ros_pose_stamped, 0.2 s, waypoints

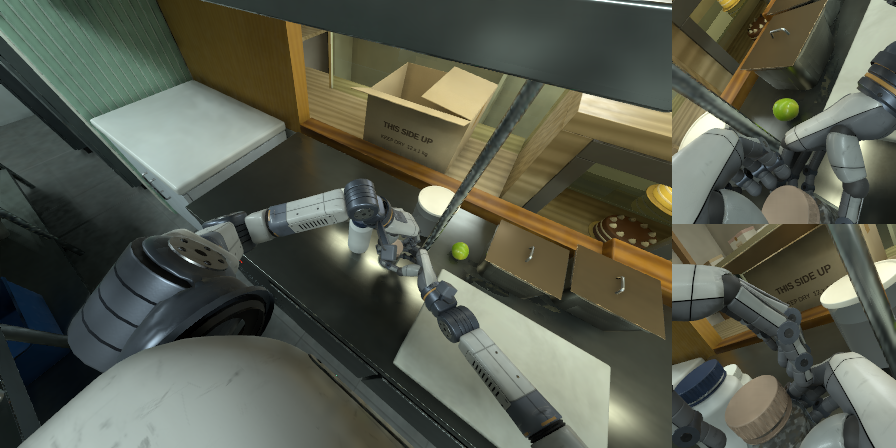R 418 104 105, -8 93 -35, 99 11 7, 46, tips 15 17 124, 20 76 126, 4 78 125, -13 78 122, -28 72 109. L 416 97 150, 1 0 -100, -79 62 0, 63, tips 15 -8 124, 21 -85 125, 4 -86 125, -13 -86 121, -27 -88 109. Head 37 54. Camera 98 44 650, 46 35 -81, 61 -80 0
right_pose: {position: {x: 0.4178, y: 0.1036, z: 0.1052}, orientation: {x: -0.534, y: -0.626, z: -0.399, w: 0.404}}
right_gripper: {position: 0.0456}
right_thumb: {thumb_x: 0.0149, thumb_y: 0.0167, thumb_z: 0.1244}
right_index: {index_x: 0.0203, index_y: 0.0763, index_z: 0.1255}
right_middle: {middle_x: 0.0036, middle_y: 0.0784, middle_z: 0.1253}
right_ring: {ring_x: -0.0129, ring_y: 0.0776, ring_z: 0.1218}
right_little: {little_x: -0.0277, little_y: 0.0723, little_z: 0.1092}
left_pose: {position: {x: 0.4158, y: 0.0970, z: 0.1496}, orientation: {x: -0.437, y: 0.899, z: 0.001, w: 0.004}}
left_gripper: {position: 0.0625}
left_thumb: {thumb_x: 0.0154, thumb_y: -0.0080, thumb_z: 0.1244}
left_index: {index_x: 0.0212, index_y: -0.0853, index_z: 0.1252}
left_middle: {middle_x: 0.0038, middle_y: -0.0856, middle_z: 0.1255}
left_ring: {ring_x: -0.0128, ring_y: -0.0856, ring_z: 0.1211}
left_little: {little_x: -0.0275, little_y: -0.0879, little_z: 0.1090}
head: {pan: 0.651, tilt: 0.950}

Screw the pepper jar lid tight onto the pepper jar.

right_pose: {position: {x: 0.4178, y: 0.1038, z: 0.1052}, orientation: {x: -0.537, y: -0.623, z: -0.397, w: 0.408}}
right_gripper: {position: 0.0312}
right_thumb: {thumb_x: 0.0166, thumb_y: 0.0617, thumb_z: 0.1074}
right_index: {index_x: 0.0200, index_y: 0.0500, index_z: 0.1184}
right_middle: {middle_x: 0.0039, middle_y: 0.0634, middle_z: 0.1212}
right_ring: {ring_x: -0.0122, ring_y: 0.0689, ring_z: 0.1199}
right_little: {little_x: -0.0276, little_y: 0.0726, little_z: 0.1091}
left_pose: {position: {x: 0.4203, y: 0.0976, z: 0.1497}, orientation: {x: -0.746, y: 0.666, z: 0.005, w: 0.007}}
left_gripper: {position: 0.0628}
left_thumb: {thumb_x: 0.0155, thumb_y: -0.0076, thumb_z: 0.1244}
left_index: {index_x: 0.0209, index_y: -0.0861, index_z: 0.1254}
left_middle: {middle_x: 0.0038, middle_y: -0.0854, middle_z: 0.1255}
left_ring: {ring_x: -0.0129, ring_y: -0.0863, ring_z: 0.1214}
left_little: {little_x: -0.0276, little_y: -0.0875, little_z: 0.1088}
head: {pan: 0.651, tilt: 0.947}
